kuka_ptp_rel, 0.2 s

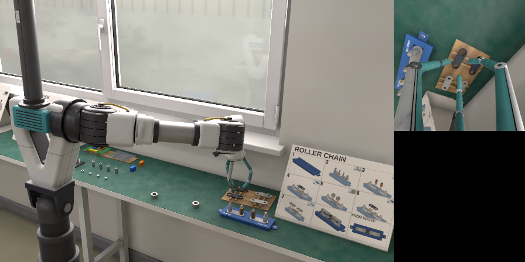R joints 81 62 -95 94 78 -71 39, 607 -440 63, 10 -4 -99, 99 -7 11, 50, tips 0 -31 199, 27 16 200, -27 15 200. Torso joints 361. Base. Camera -846 -949 893, 84 41 -35, 44 -90 1

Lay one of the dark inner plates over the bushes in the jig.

PTP_REL {A1 -0.82, A2 -2.60, A3 0.19, A4 -4.66, A5 2.65, A6 -1.05, A7 -3.65}
GRIP(49.7)
